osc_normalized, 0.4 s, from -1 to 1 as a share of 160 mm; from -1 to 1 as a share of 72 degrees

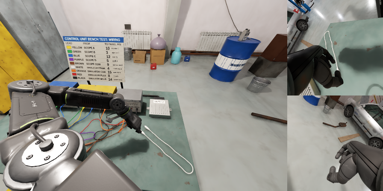R 378 -489 188, 3 5 -100, 86 -50 0, 14, tips 14 21 90, 14 58 91, 6 37 62, -8 34 55, -18 33 50. L 326 257 90, 7 11 -99, -9 99 10, 12, tips 14 -22 90, 14 -57 92, 5 -36 62, -8 -34 55, -18 -33 50. Base. Head 35 42. Camera 120 48 610, 61 43 -67, 57 -82 0

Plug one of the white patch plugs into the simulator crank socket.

[0.002, -0.002, -0.002, 0.000, 0.000, 0.000, 0.65, 0.000, 0.000, 0.000, 0.000, 0.000, 0.000, 0.000, 0.000, 0.000, 0.000, 0.000, 0.000, 0.000, 0.000, 0.000, -0.017, -0.127, -0.091, 0.022, 0.007, -0.478, 0.70, 0.000, 0.000, 0.000, 0.000, 0.000, 0.000, 0.000, 0.000, 0.000, 0.000, 0.000, 0.000, 0.000, 0.000, 0.000, 0.000, 0.000, 0.000, 0.000, 0.000]
